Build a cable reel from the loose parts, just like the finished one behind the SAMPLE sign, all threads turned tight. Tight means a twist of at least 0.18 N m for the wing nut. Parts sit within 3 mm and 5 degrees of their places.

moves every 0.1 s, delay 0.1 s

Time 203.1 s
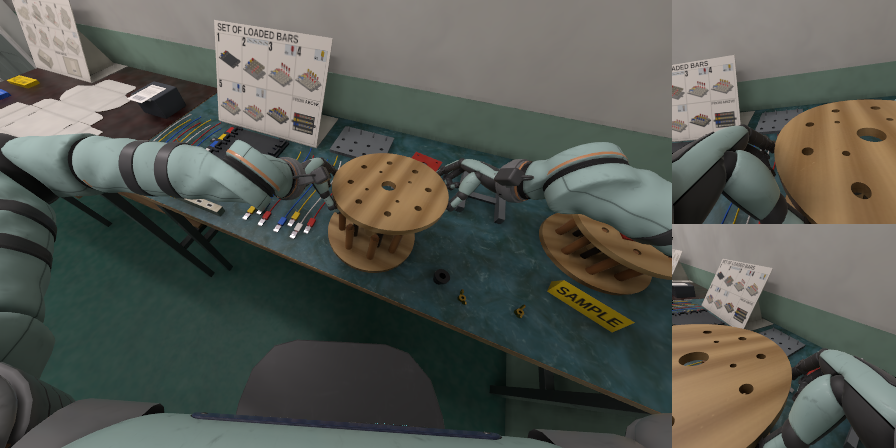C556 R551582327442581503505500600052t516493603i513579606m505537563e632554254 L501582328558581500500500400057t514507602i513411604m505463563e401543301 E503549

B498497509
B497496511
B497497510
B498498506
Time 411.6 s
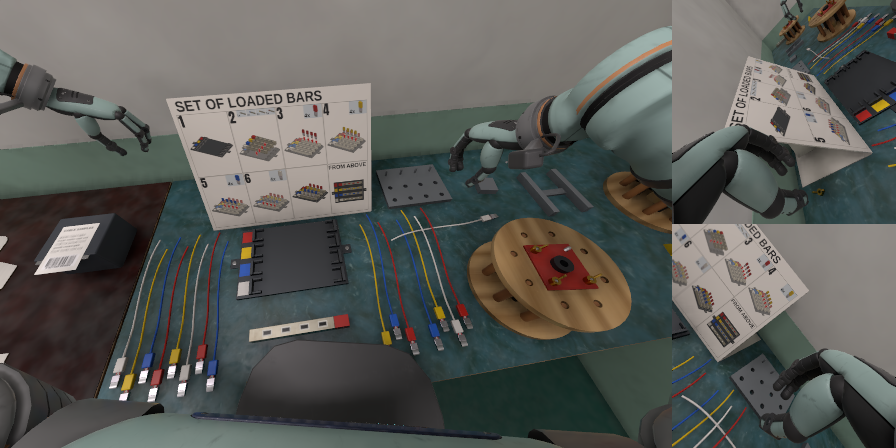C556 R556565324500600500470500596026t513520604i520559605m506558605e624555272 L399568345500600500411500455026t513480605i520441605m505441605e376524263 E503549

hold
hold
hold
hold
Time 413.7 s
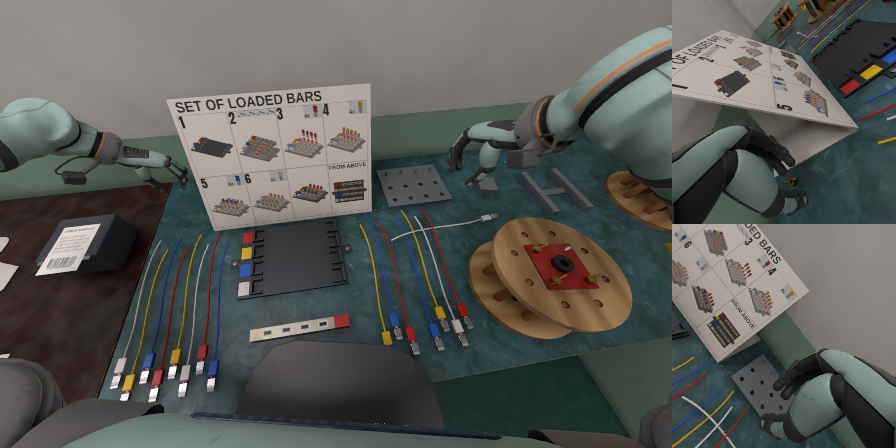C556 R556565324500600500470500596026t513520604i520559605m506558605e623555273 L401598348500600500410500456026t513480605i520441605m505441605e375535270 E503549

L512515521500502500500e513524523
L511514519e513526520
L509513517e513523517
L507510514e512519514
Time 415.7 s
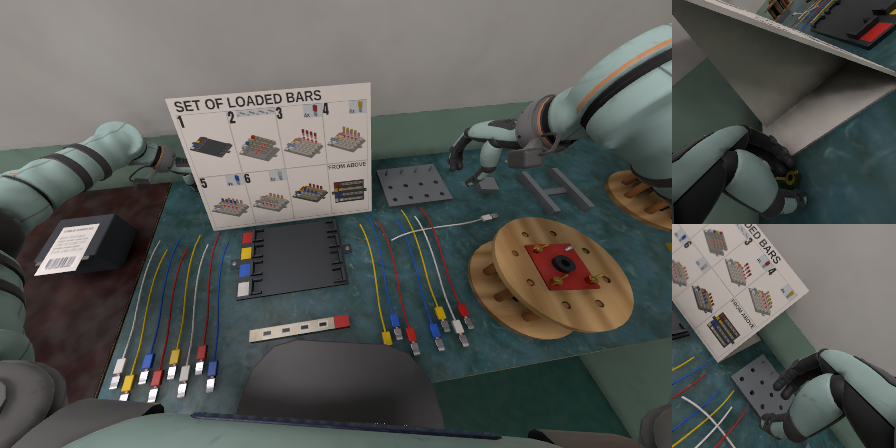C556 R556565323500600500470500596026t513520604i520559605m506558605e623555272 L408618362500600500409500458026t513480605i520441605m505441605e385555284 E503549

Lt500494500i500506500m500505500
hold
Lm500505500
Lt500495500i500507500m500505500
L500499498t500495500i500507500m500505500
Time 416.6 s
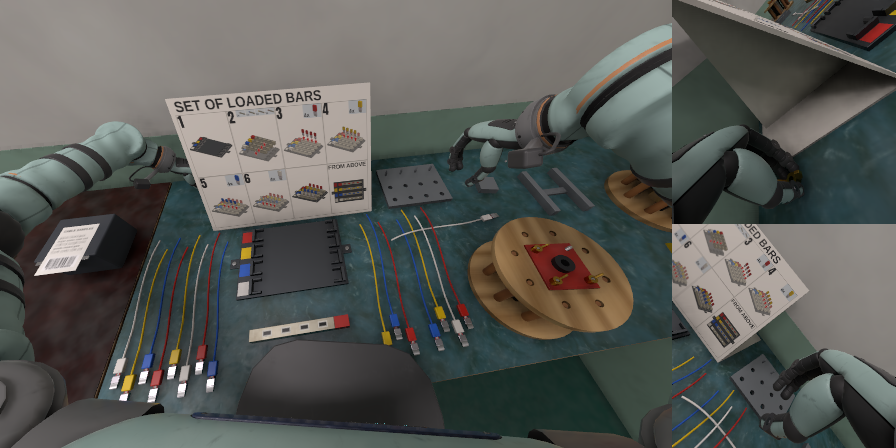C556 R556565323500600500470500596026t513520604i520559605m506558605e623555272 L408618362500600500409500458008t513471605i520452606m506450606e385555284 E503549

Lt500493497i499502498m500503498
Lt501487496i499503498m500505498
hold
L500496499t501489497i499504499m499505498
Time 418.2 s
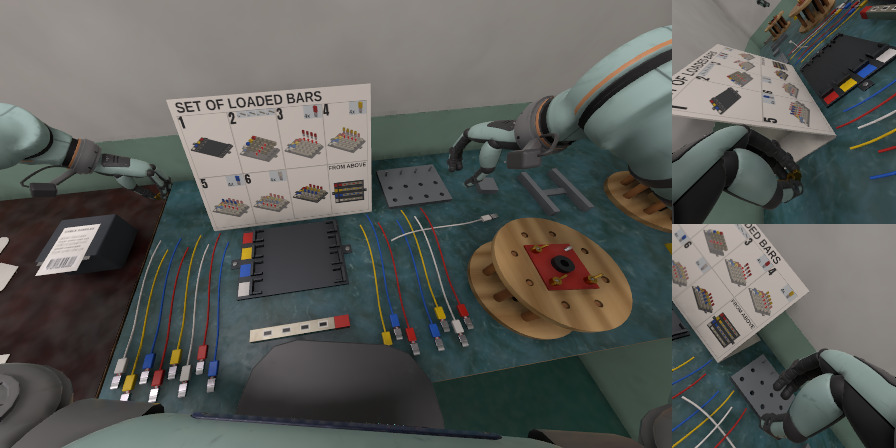C556 R556565324500600500470500596026t513520604i520559605m506558605e623555273 L398593335500600501409500458006t513470604i520453605m505450605e370531256 E503549

L499491474
L500495485
hold
L500499498
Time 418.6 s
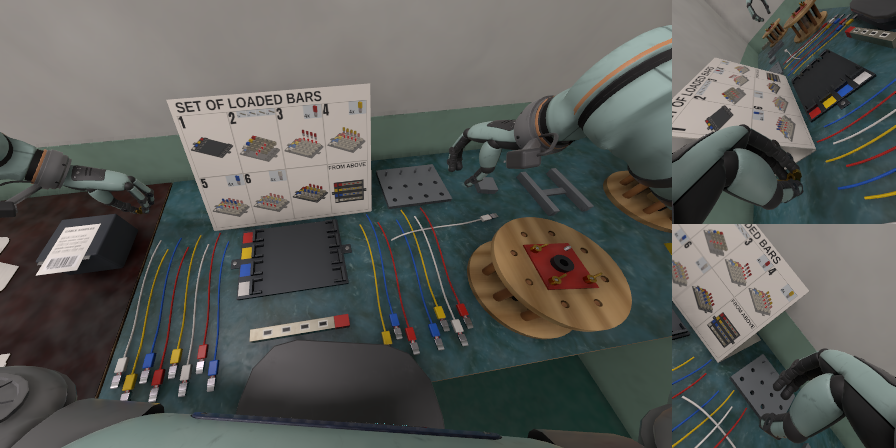C556 R556566324500600500470500596026t513520604i520559605m506558605e623555273 L397590323500600501409500458006t513470604i520453605m505450605e370522247 E503549

hold
hold
hold
L508494500500497500500
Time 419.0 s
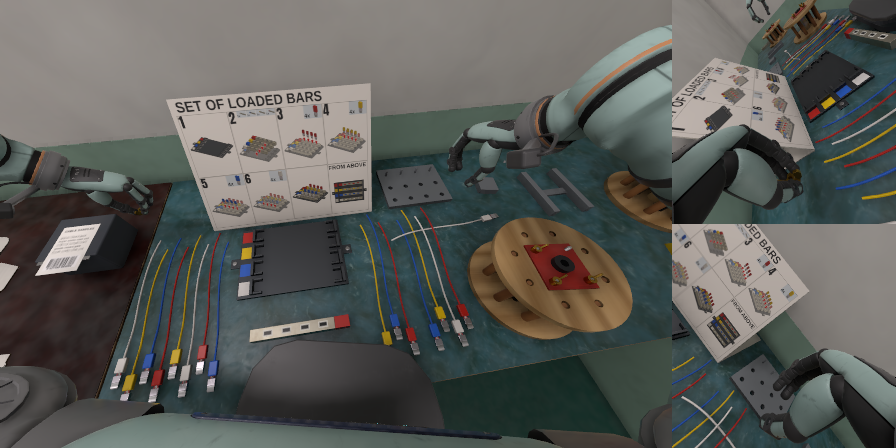C556 R556565324500600500470500596026t513520604i520559605m506558605e623555273 L397590323500600500409500458006t513470604i520453605m505450605e371522246 E503549

L518489502500493500500
L532481503500488500500
L545473504500483500500
L553470503500480500500
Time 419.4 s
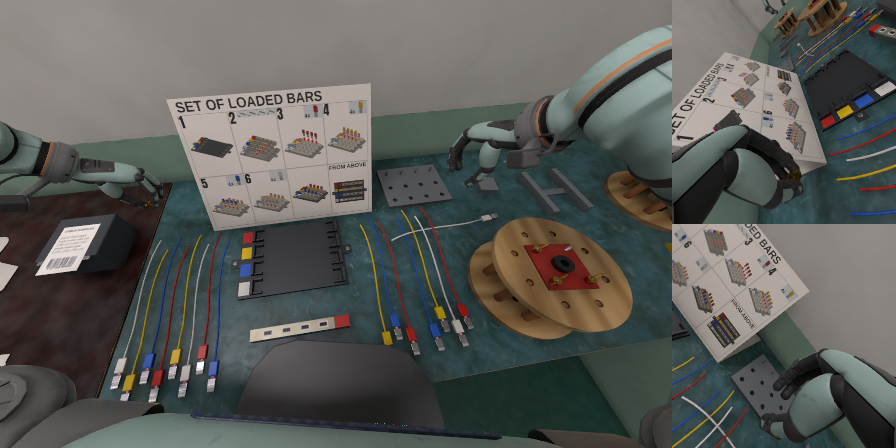C556 R556565324500600500470500596026t513520604i520559605m506558605e623555273 L407584324500600500416500446006t513470604i520453605m505450605e371520245 E503549

L556468503500479500500
L558467501500478499500
L558468498500477499500
L557468495500477499500
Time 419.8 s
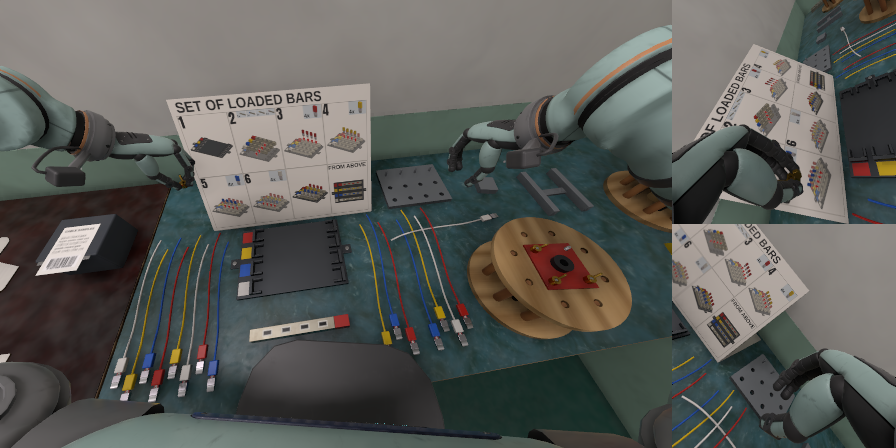C556 R556566324500600500470500596026t513520604i520559605m506558605e623555273 L431571325499600499437499422006t513470604i520453605m505450605e371521249 E503549

L556467493501477499500e514514554
L556467489501477499500e526501561
L556468485500477499500
L555468480500478499500
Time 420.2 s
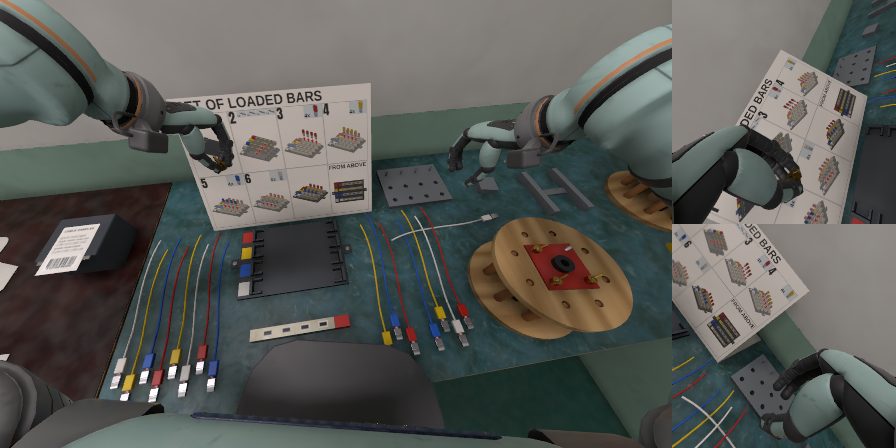C556 R556565324500600500470500596026t513520604i520559605m506558605e623555273 L456557321500600500467500406006t513470604i520453605m505450605e377526271 E503549

L554468476500479499500
L552470474500480499500t500491498
L548475475500481499500
L536487480501485499500
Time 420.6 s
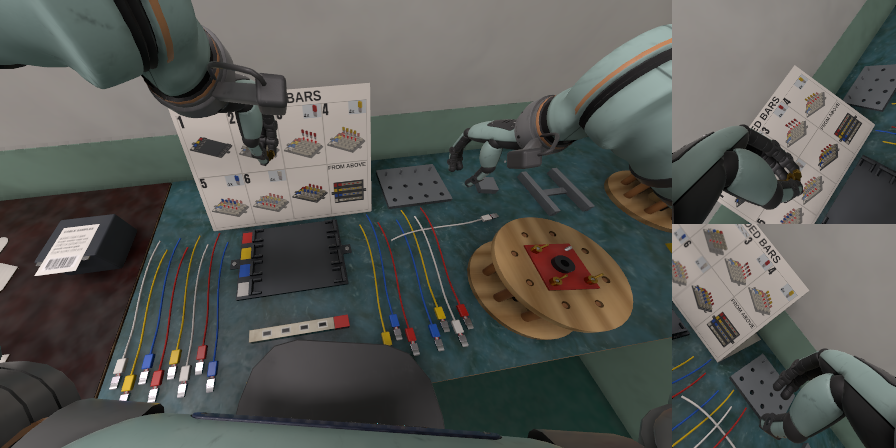C556 R556565323500600500470500596026t513520604i520559605m506558605e622555272 L477546313500600500494500400006t513470604i520453605m505450605e400508290 E503549

L523500487501490499500
L510511494
L501515498499499499500
L498510499
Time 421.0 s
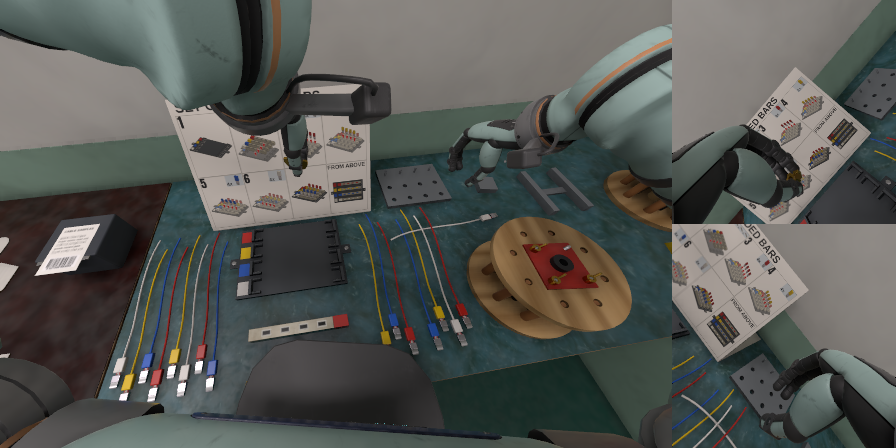C556 R556565324500600500470500596026t513520604i520559605m506558605e622555273 L488547308500600500510500400006t513470605i520453605m505450605e416497293 E503549

hold
hold
hold
hold
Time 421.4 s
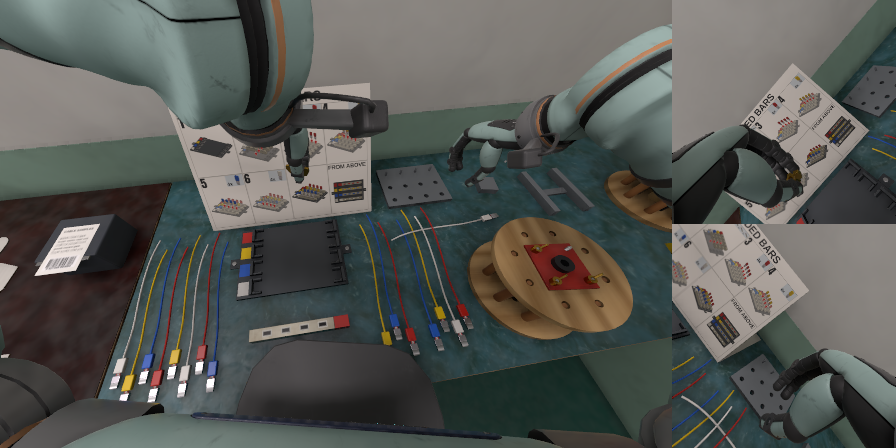C556 R556565324500600500470500596026t513520604i520559605m506558605e622555272 L488548307500600500510500400006t513470605i520453605m505450605e416498294 E503549

hold
L497499500
hold
hold
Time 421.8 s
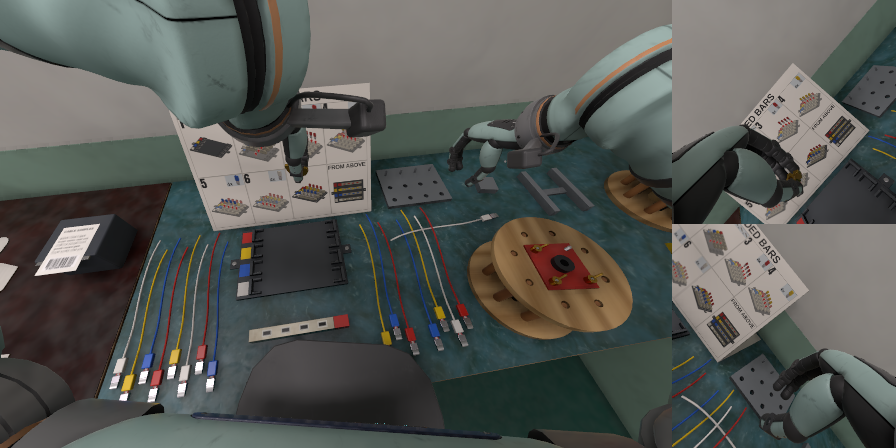C556 R556565324500600500470500596026t513520604i520559605m506558605e622555272 L488549308500600500510500400006t513470605i520453605m505450605e416498294 E503549

hold
hold
B500496501
B499489502
Lt500490496 B499482504
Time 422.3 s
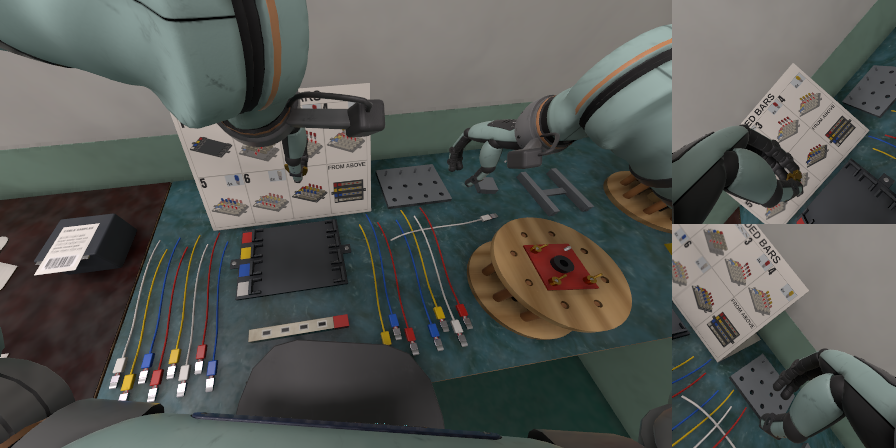C556 R556565324500600500470500596026t513520604i520559605m506558605e623555272 L488549307501600500510499400006t513470605i520453605m505450605e416498294 E503549

L504498498501499501500 B498474506
B498467508
B497460509
B497454510
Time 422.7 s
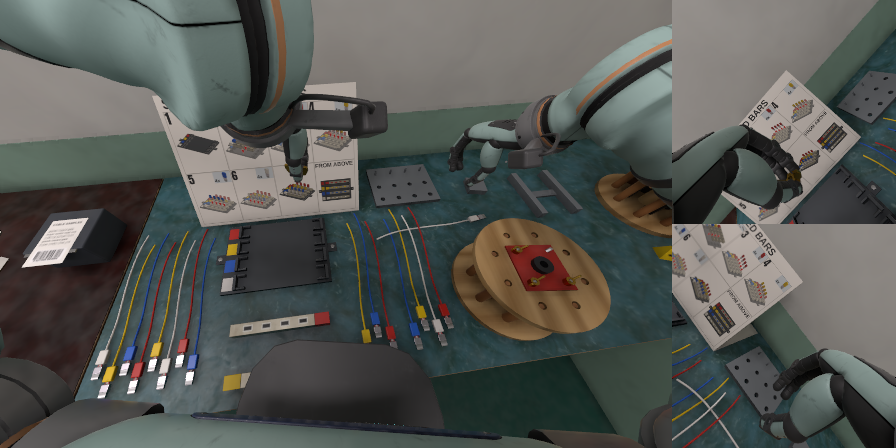C556 R556565324500600500470500596026t513520604i520559605m506558605e621555272 L488548307500600500511500401005t512470604i520453605m505450605e415498294 E503549

B497449511
B497444512
B496439514
B496436515
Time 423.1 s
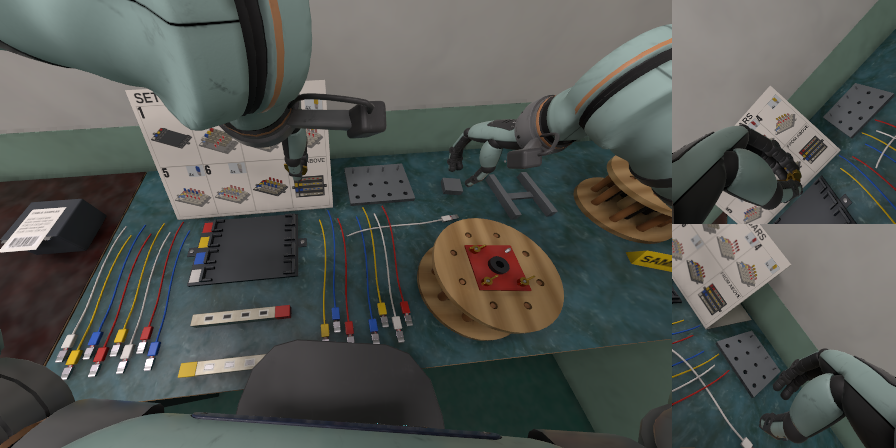C556 R556565324500600500470500596026t513520604i520559605m506558605e620555272 L488549308500600500511500401005t512470604i520453605m505450605e414498295 E503549

B496433515
B496431515
B496430516
L500499499 B496430516
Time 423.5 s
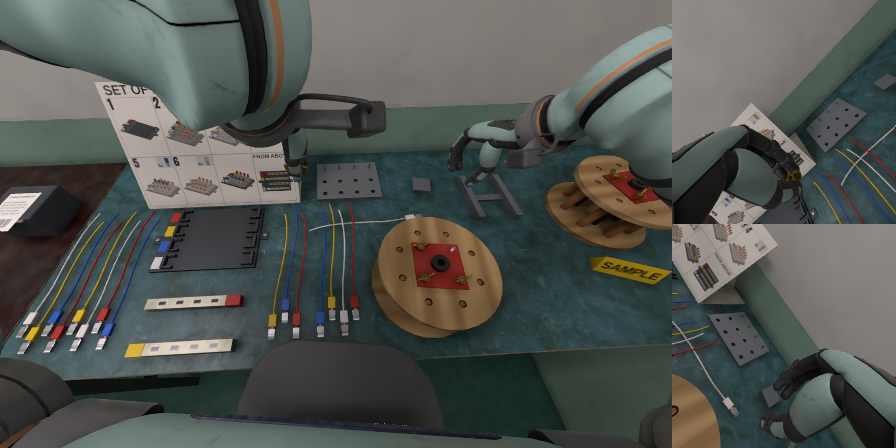C556 R556565324500600500470500596026t513520604i520559605m506558605e623555273 L488548308500600500511500401005t512470604i520453605m505450605e416498294 E503549

B496430516
B496432515
B496434514
B496437514
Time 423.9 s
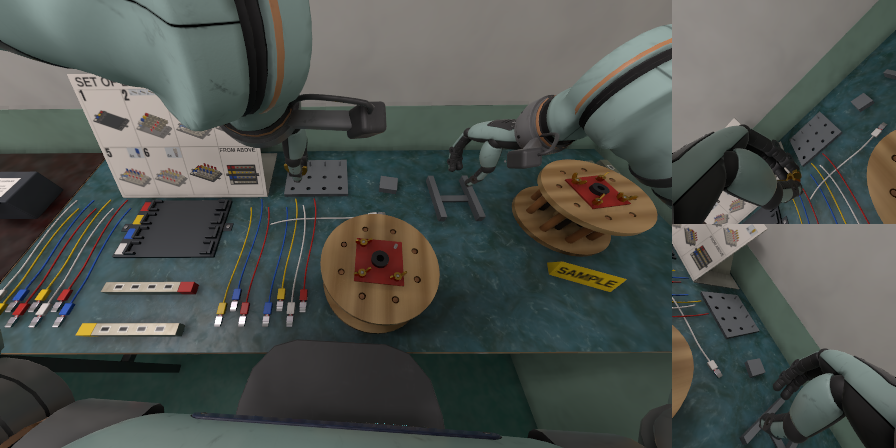C556 R556565324500600500470500596026t513520604i520559605m506558605e619555272 L488549308500600500511500401005t512470604i520453605m505450605e412498295 E503549

B496441514
B497445512
B497450511
B497456510
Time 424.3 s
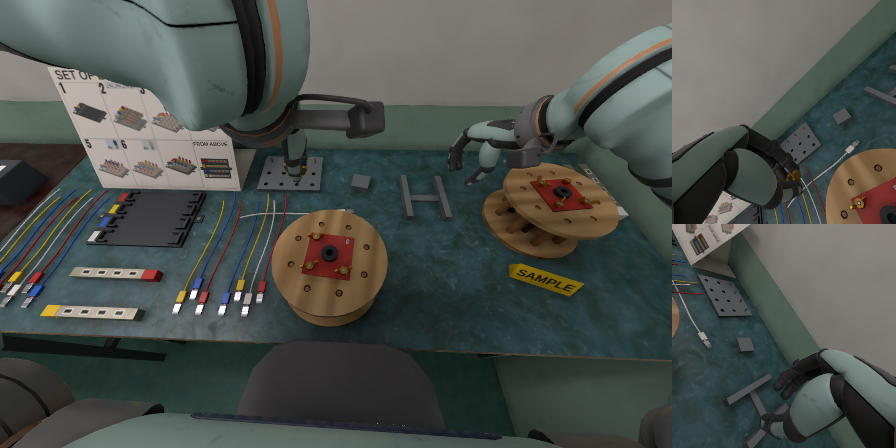C556 R555565324500600500470500596026t513520604i520559605m506558605e619555273 L487548308500600500511500401005t512470604i520453605m505450605e413498295 E503549

B498463509
B498470507
B498477505
B499484503
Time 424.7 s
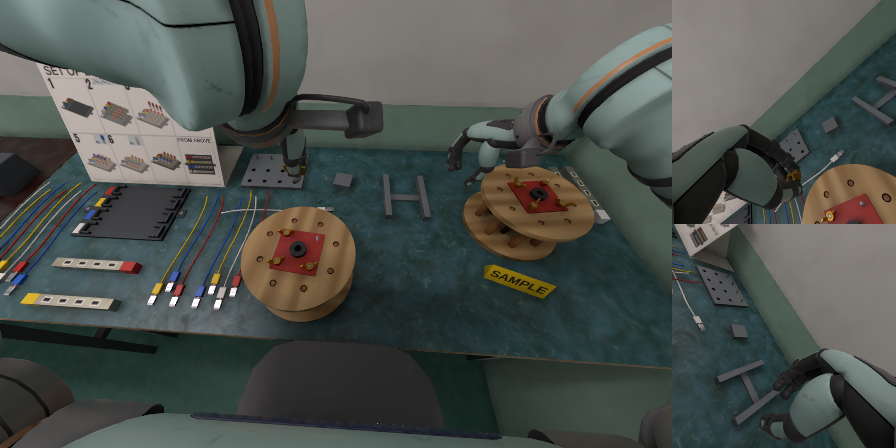C556 R555566324500600500470500596026t513520604i520559605m506558605e620555273 L487549308500600500511500401005t512470604i520453605m505450605e413498294 E503549

B500491502
hold
hold
hold
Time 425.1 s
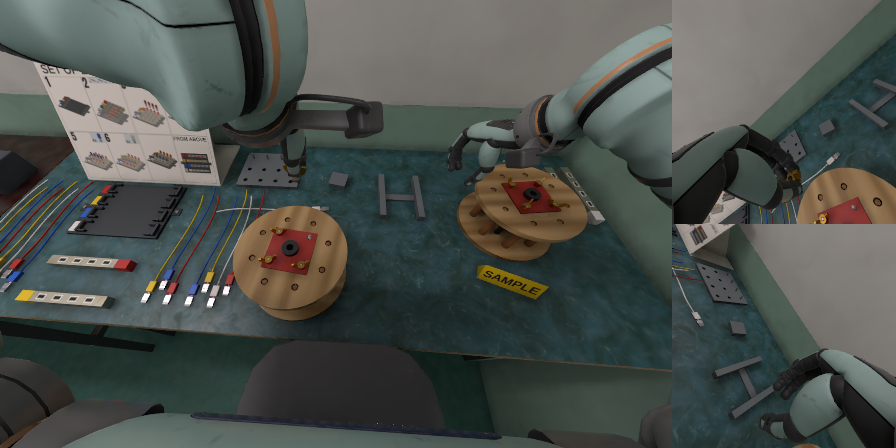C556 R555565324500600500470500596026t513520604i520559605m506558605e621555273 L487549308500600500511500401005t512470604i520453605m505450605e415498294 E503549

hold
hold
hold
hold
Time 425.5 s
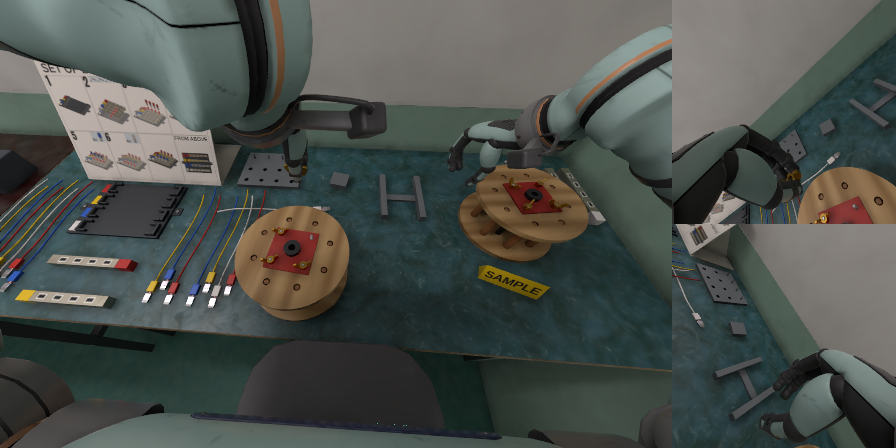C556 R556565324500600500470500596026t513520604i520559605m506558605e622555272 L488549307500600500511500401005t512470604i520453605m505450605e416498294 E503549

hold
hold
R499499499 L499499499
hold
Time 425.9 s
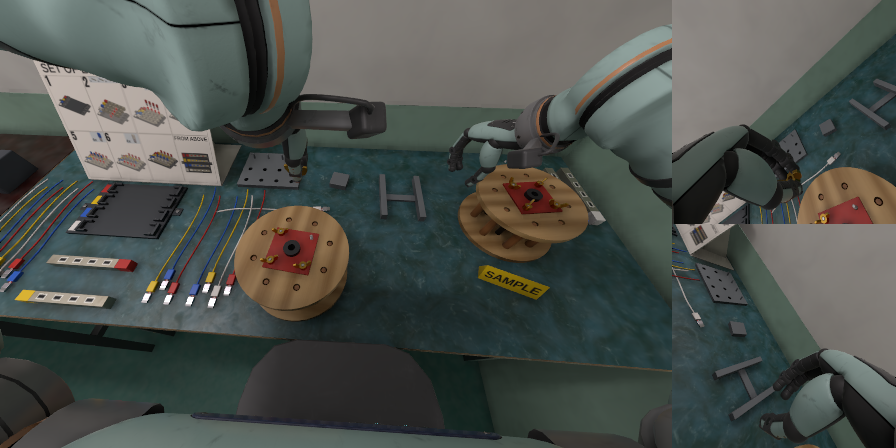C556 R556565324500600500470500596026t513520604i520559605m506558605e622555272 L488549307500600500511500401005t512470604i520453605m505450605e416498294 E503549

Re498501498 Le500499502
R499499499e498500497 L499499499e500497502
Re497500495 L499500498e501497503
Re497501495 Le501497503
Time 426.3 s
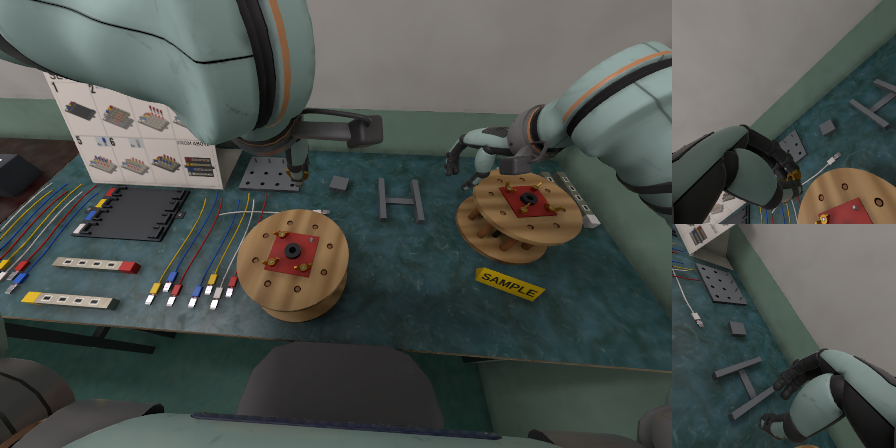C556 R556569325500600500470500596026t513520604i520559605m506558605e622558273 L488552309500600500511500401005t512470604i520453605m505450605e416500295 E503549

Re496500494 Le501495503
Re496500493 Le501496504
Re496499491 Le501495503
Re495499491 Le501495503
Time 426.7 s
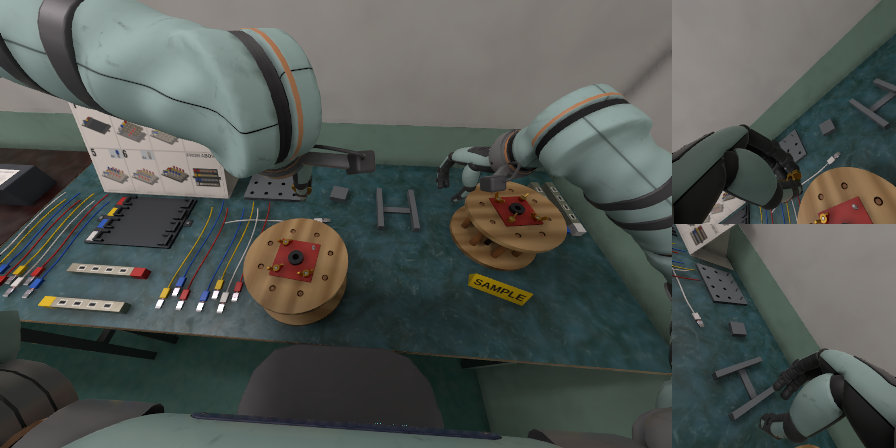C554 R556577329500600500470500596026t513520604i520559605m506558605e621565274 L488560312500600500511500401005t512470604i520453605m505450605e417505300 E503549

Re495498490 Le501495503
Re495498490 Le501495503
Re495497490 Le501495503
Re495497490 Le501495503
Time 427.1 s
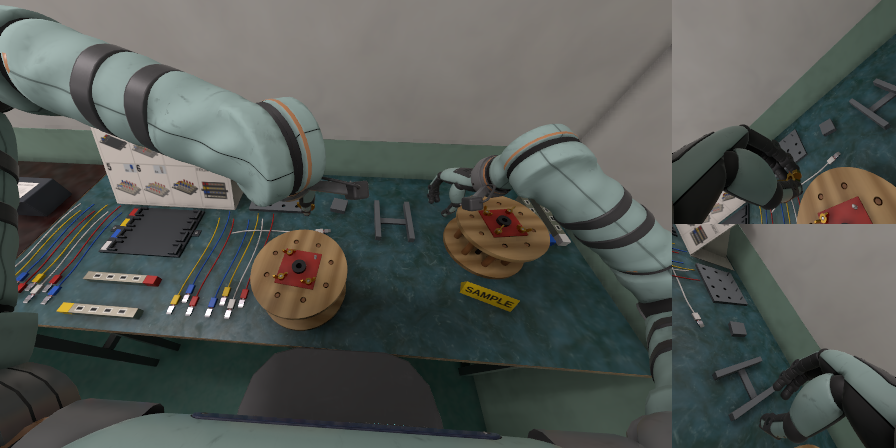C552 R556585332500600500470500596026t513520604i520559605m506558605e619572273 L488568316500600500511500401005t512470604i520453605m505450605e418511304 E503549

Re494496490 Le501495503
Re494495489 L499499499e501496503
Re494494489 Le501496503
R499499498e495495490 Le501496502
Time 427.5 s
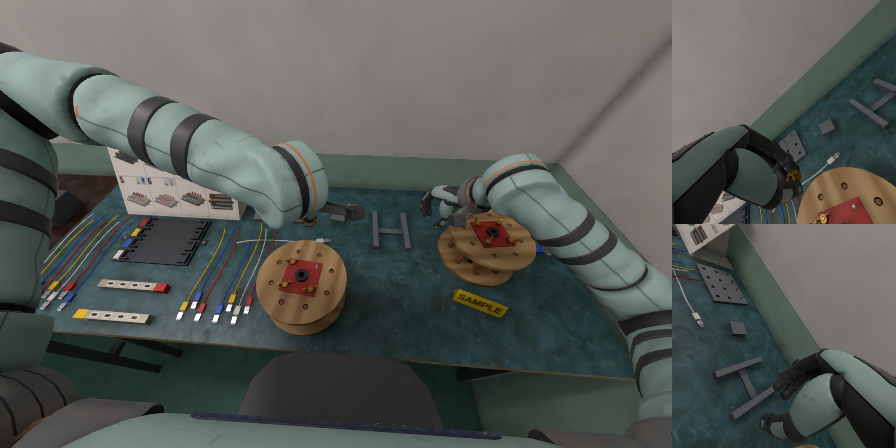C551 R556597336500600500470500596026t513520604i520559605m506558605e617581272 L488580319500600500511500401005t512470604i520453605m505450605e419519309 E503549

Re496495492 Le501497502
Re496495494 Le501498501
Re497495495 L499498499e500498501
Re497496496 Le500499501
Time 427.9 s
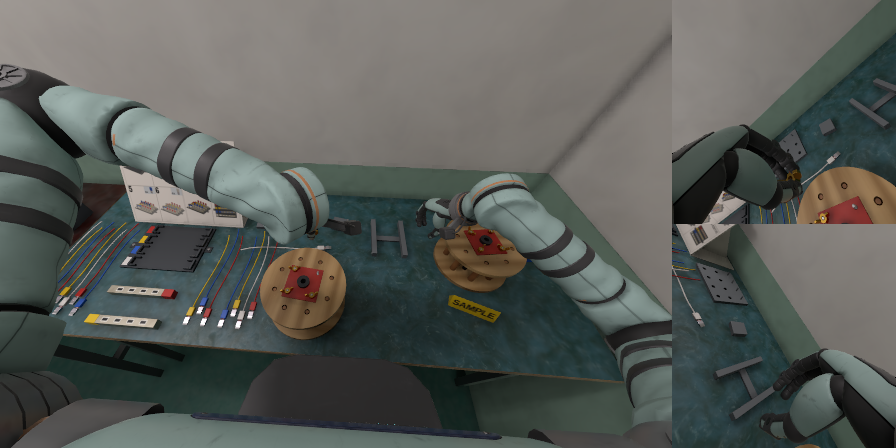C550 R556603337500600500470500596026t513520604i520559605m506558605e616586270 L488587321500600500511500401005t512470604i520453605m505450605e420524312 E503549

R499497499
L499497499
R500498499
hold
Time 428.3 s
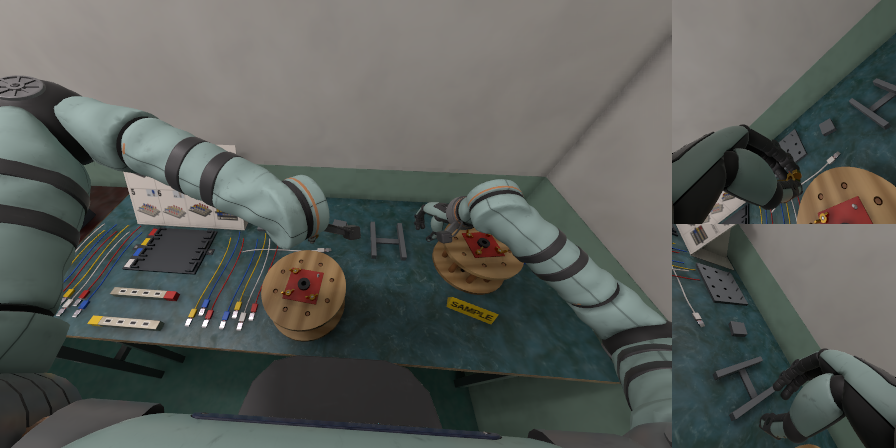C550 R556606338500600500470500596026t513520604i520559605m506558605e615587269 L488589322500600500511500401005t512470604i520453605m505450605e420526313 E503549

hold
L500504499
L500513498
L499525498
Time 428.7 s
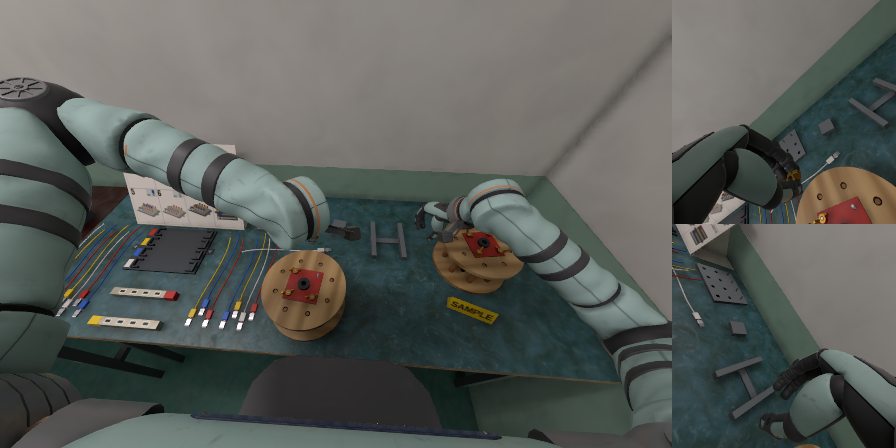C550 R556606338500600500470500596026t513520604i520559605m506558605e615587269 L488591322500600500511500401005t512470604i520453605m505450605e420527313 E503549

R499498499 L500536498500501500500
L500545498
L500550497
L500548497
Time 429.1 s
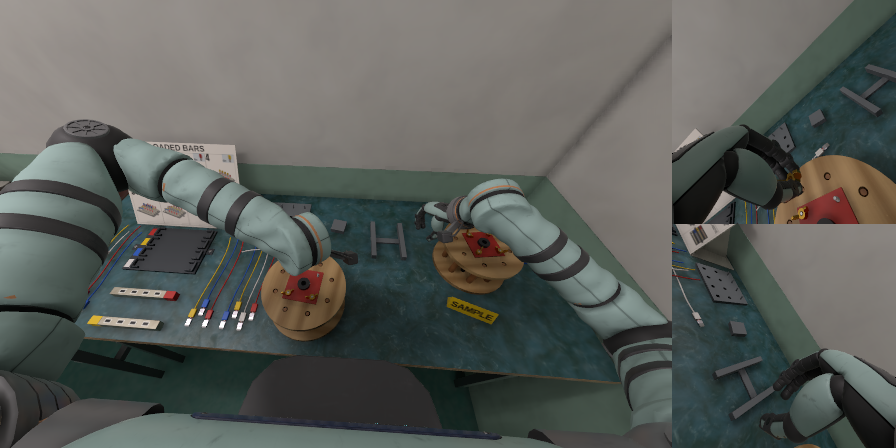C550 R556606338500600500470500596026t513520604i520559605m506558605e615587269 L489609321500600500510500400005t512470604i520453605m505450605e422539315 E503549

L500541497500501500500
L500528497
L500517498
L499507499
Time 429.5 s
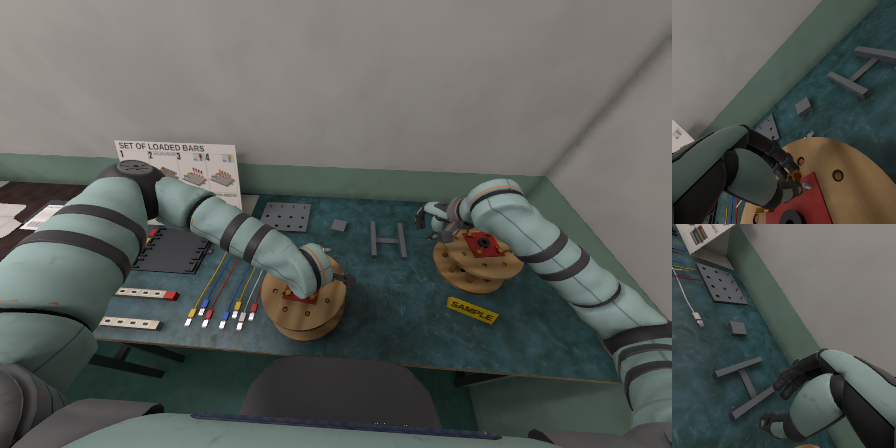C550 R556606338500600500470500596026t513520604i520559605m506558605e615587269 L489624321499600500509500400005t512470604i520453605m505450605e424554315 E503549

hold
hold
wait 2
L500500499501500499500
L500501498t501491497i498505498m500506497
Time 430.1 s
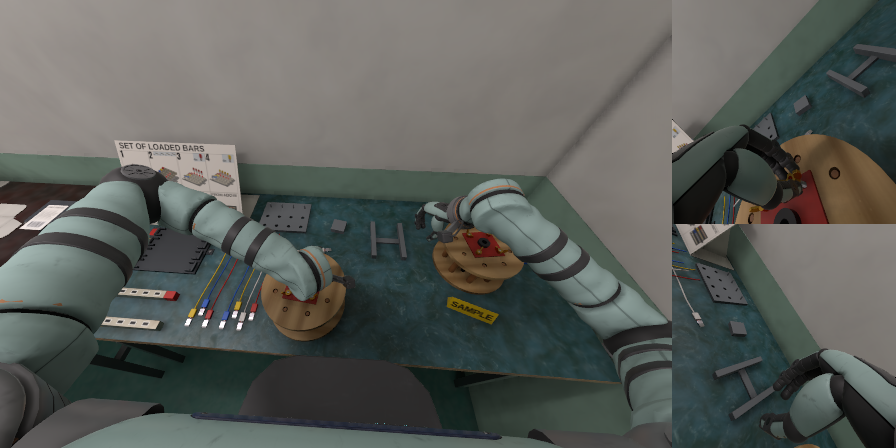C550 R556606338500600500470500596026t513520604i520559605m506558605e615587269 L489626321500600500509500400005t512470604i520453605m505450605e424555315 E503549

hold
L499500499
L499501499
L499502499
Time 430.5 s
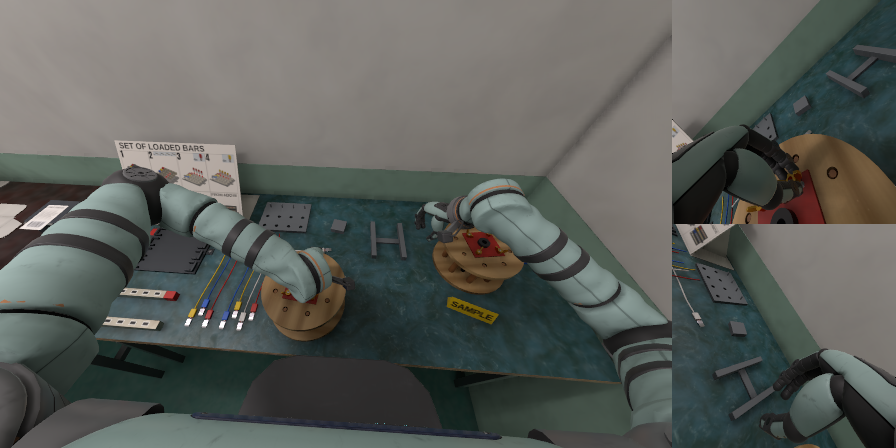C550 R556606338500600500470500596026t513520604i520559605m506558605e615587269 L489627321500600501509501400006t512470604i519453605m505451605e424556315 E503549

L500503499
L500503499
L499503499
L499502499
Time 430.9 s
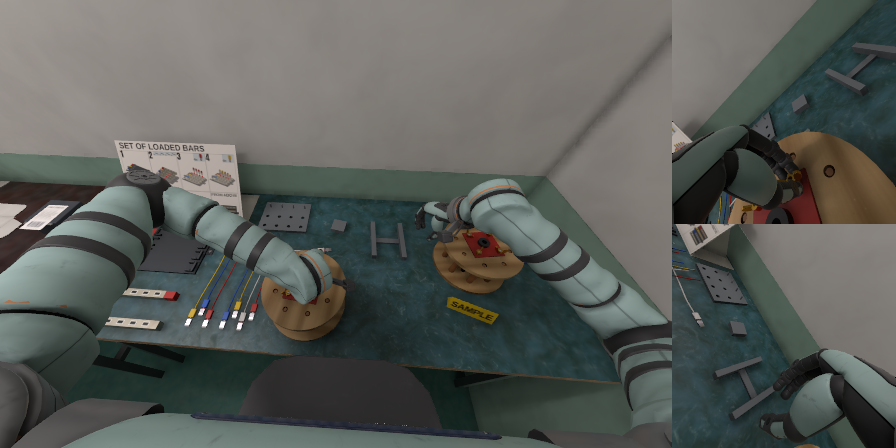C550 R556606338500600500470500596026t513520604i520559605m506558605e615587269 L489629321500600501509501400006t513470604i519453605m505451605e424558314 E503549

hold
hold
L498497500492503499500t500495499i500502500m500502500
L497495501485509500500t500501500i500501500m500501500
L498495501483526502500i500499500m500499500
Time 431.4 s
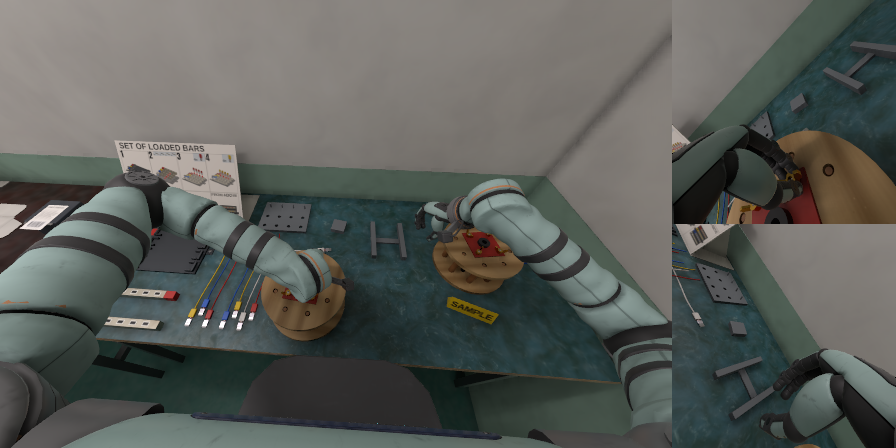C550 R556606338500600500470500596026t513520604i520559605m506558605e615587269 L489629321501600496507496400006t513470604i520452605m505451605e422557314 E503549

L498495501484543502500t500502499i499499499m500499499
L499495500491553502500t500502500i499499499m500498499
L500496499497557500500t500503500i499500499m500497500
L501497498499558499500m500498500
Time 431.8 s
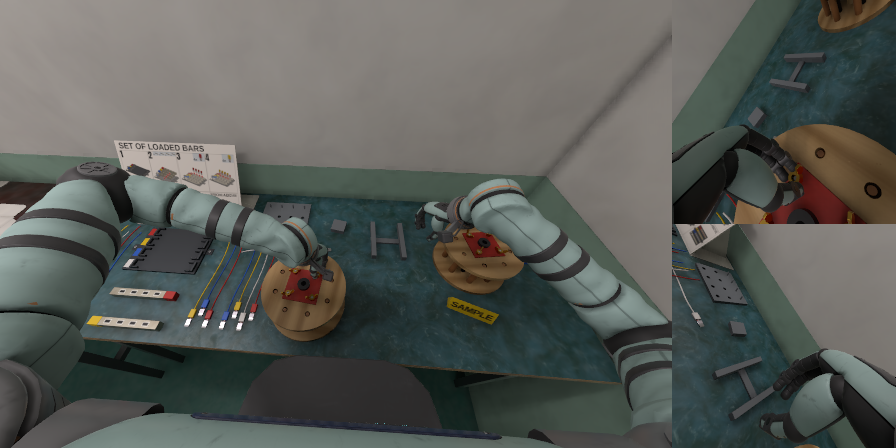C550 R556606338500600500470500596026t513520604i520559605m506558605e615587269 L488628321487597478454475415011t513472604i520448606m505449604e413552311 E503549

L501498498500559499500
L501498498500559499500i500503499
L501498499501558500500
L500498498501558500500i500503499
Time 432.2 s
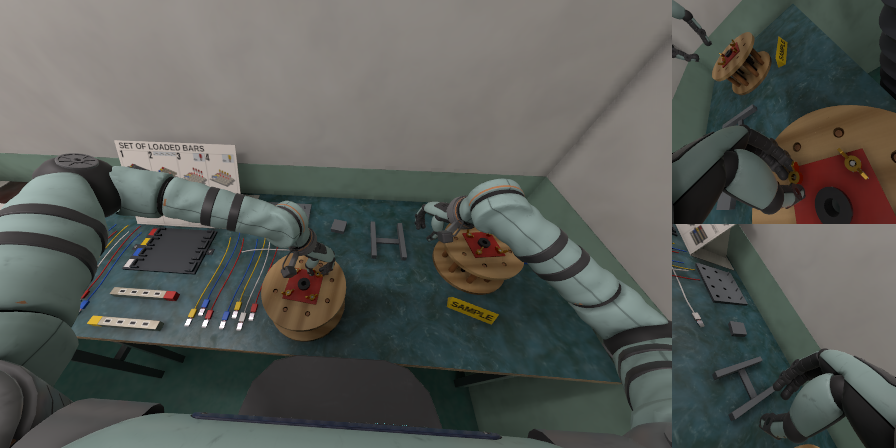C550 R556606338500600500470500596026t513520604i520559605m506558605e615587269 L489628321475597495405475482015t513474604i519447605m505447604e412548311 E503549

L500498497500558500500i500504499
L499498496499559500500
L498498496499559500500i500505498
L498498497500558500500
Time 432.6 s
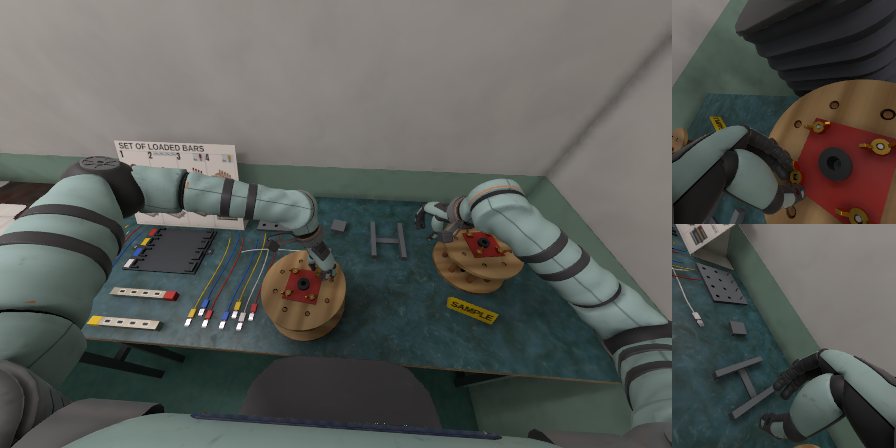C550 R556606338500600500470500596026t513520604i520559605m506558605e615587269 L489628321480597516425475562015t513474604i519447605m505447604e417551313 E503549

L498499498500558500500
L498499497500556500500i500504499e524501505
L498498497500547500500i500504499
L498494499501510500500
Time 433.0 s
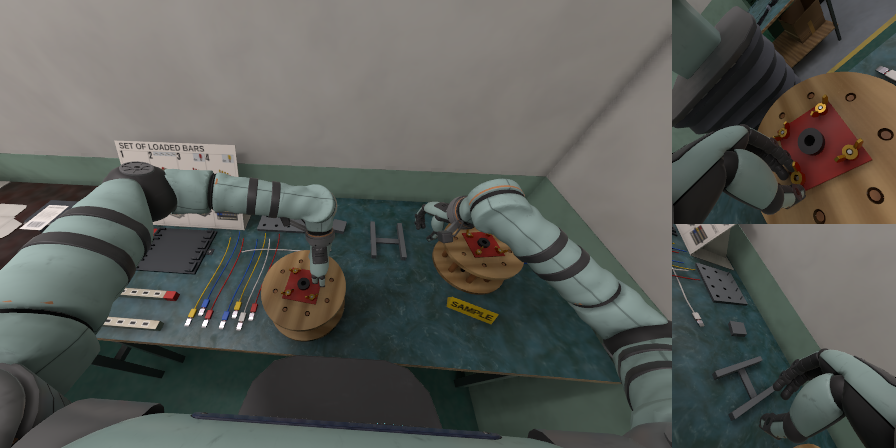C550 R556606338500600500470500596026t513520604i520559605m506558605e615587269 L489628321500597524499476597014t513475604i519448604m505447604e427554316 E503549

L500491500501470500500t499500500
L500489500500450500500
L500489501500444500500i500499500
L500492501500443500500i500496501e479487495
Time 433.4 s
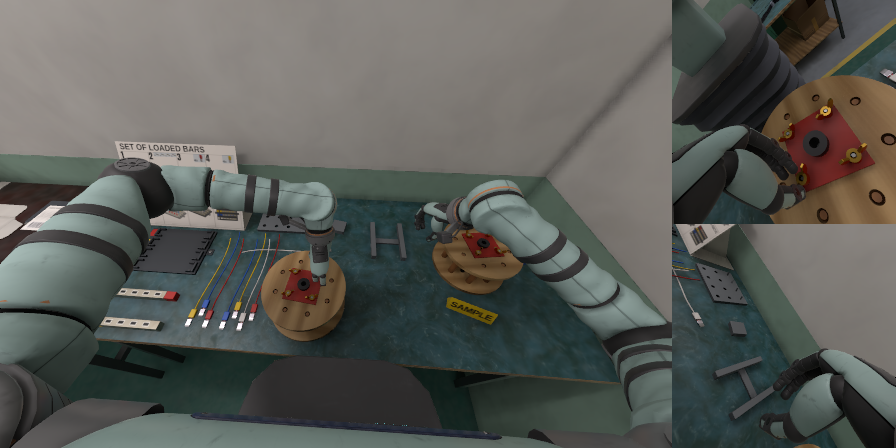C550 R556606338500600500470500596026t513520604i520559605m506558605e615587269 L489625321494597524476475594013t513475604i519452604m505447604e424552315 E503549

L500496501500444499500m500499501
L500498501500444499500i500496501
L499499501500444499500
L499499501500444499500
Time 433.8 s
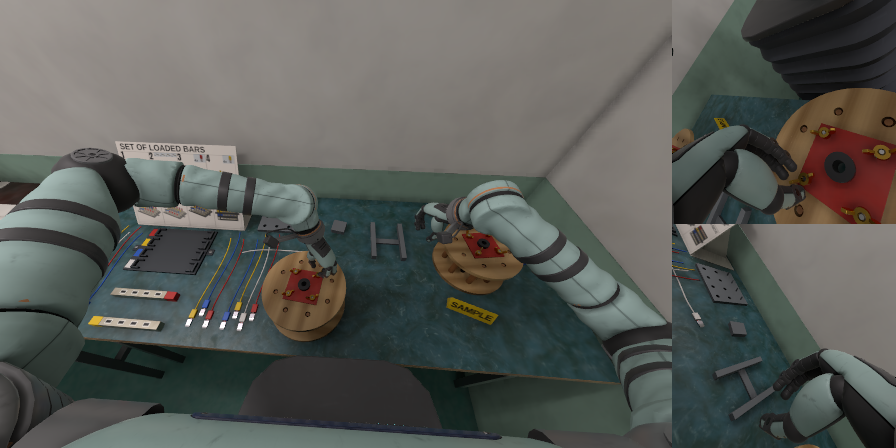C550 R556606338500600500470500596026t513520604i520559605m506558605e615587269 L490624321477597511413475543015t512475604i519448605m505447605e416547313 E503549

L498499501500444499500
L498499501500445500500
L498498500500444500500
L498498500500444499500
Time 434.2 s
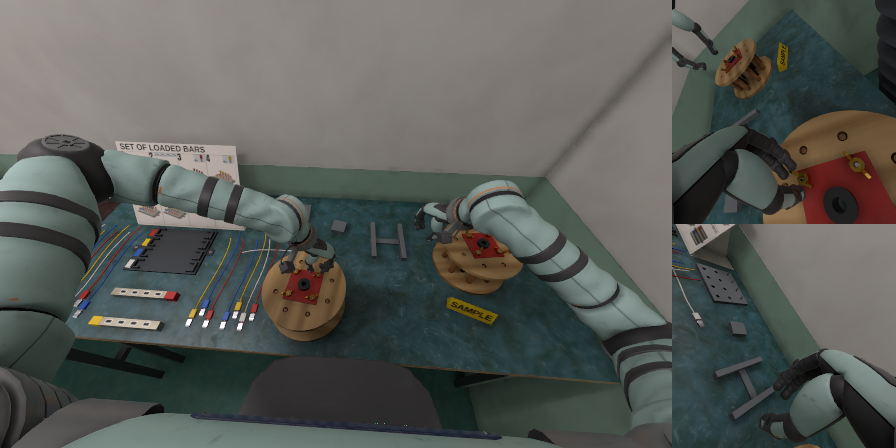C550 R556606338500600500470500596026t513520604i520559605m506558605e615587269 L489624322476597491410475464016t512475604i519446605m505446605e413542312 E503549

L498499500500443499500
L497499500500443500500
L498498499501444500500
L498498498501445500500
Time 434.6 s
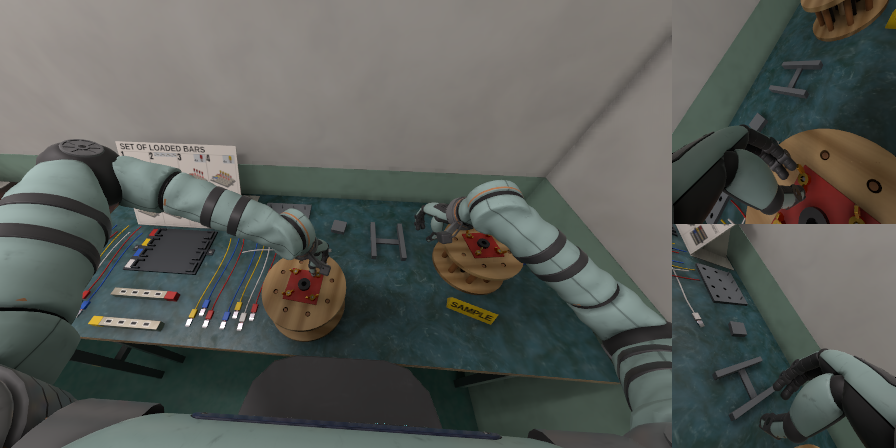C550 R556606338500600500470500596026t513520604i520559605m506558605e615587269 L488624322492597476468475409016t512475604i519446605m505446605e416544313 E503549

L498501497500452500500
L499508498500484501500
L500514499500519501500
L500510499500541500500
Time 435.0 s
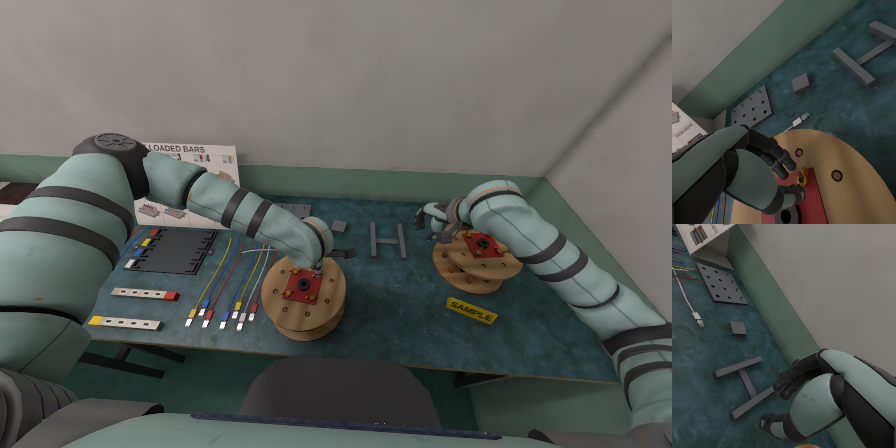C550 R556607338500600500470500596026t513520604i520559605m506558605e615587269 L488626321506597476523475406016t512475604i519446605m505446605e424544316 E503549

L500503498500552500500
L500499498500556500500e479497493
L501499498500558500500i501501500
L501499498500558500500
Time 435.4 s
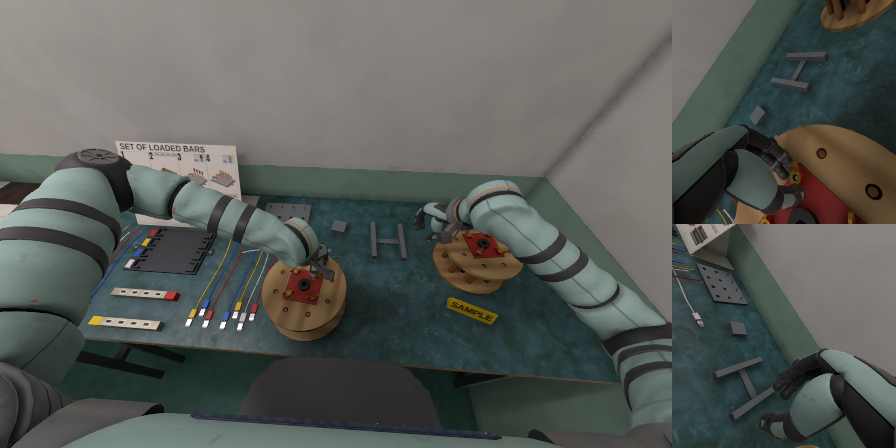C550 R556606338500600500470500596026t513520604i520559605m506558605e615587269 L489628321488597478456475414017t512475604i519445605m505446605e416547313 E503549

L501498498499558500500
L501498498499558500500i500503500
L501499498500558500500
L500499498501558499500
